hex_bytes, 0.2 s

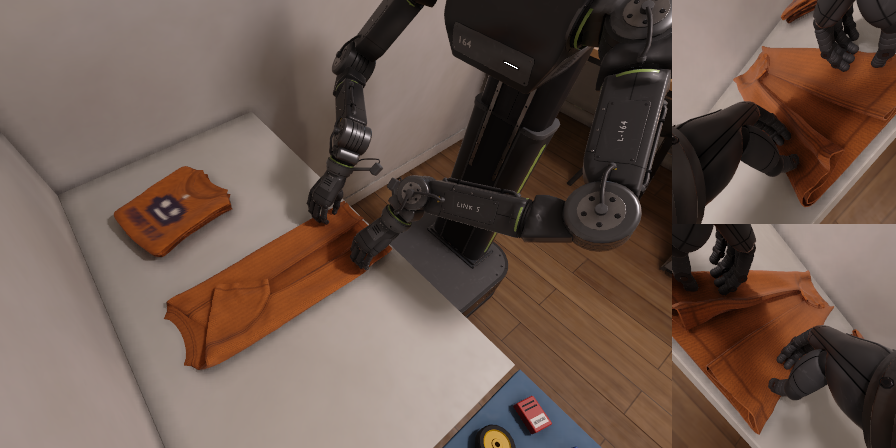R -21 723 581, 0 100 0, -64 0 -77, 22, tips 13 22 104, 18 57 105, 3 57 105, -11 57 103, -23 59 92. L 66 723 467, 0 100 0, 91 0 41, 22, tips 13 -22 104, 17 -57 105, 3 -57 105, -11 -57 102, -23 -59 92. Base. Camera 738, -1 79 61, 100 1 0

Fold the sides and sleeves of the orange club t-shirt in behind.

81E79D80F800800800BA87FF82C7F78008008008007F07F98007E18007FF7CA7FE81E864807800800800D6F80C79E7EB7FD8297F08048197EA80081E80080081A800800800800
